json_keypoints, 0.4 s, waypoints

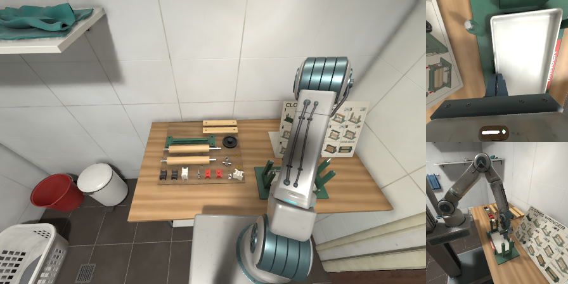R 425 -206 810, -1 0 -100, -100 -4 1, 2. Base. Camera -1 152 1567, 62 1 -78, 2 -100 0
{"arm": {"points": [427.1, -206.4, 930.4, 436.6, -205.7, 810.3, 414.3, -206.5, 810.6]}, "base": [0.0, 0.0, 0.000]}

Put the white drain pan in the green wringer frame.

{"arm": {"points": [426.5, -206.5, 951.4, 435.8, -205.9, 831.4, 415.8, -206.6, 831.5]}}
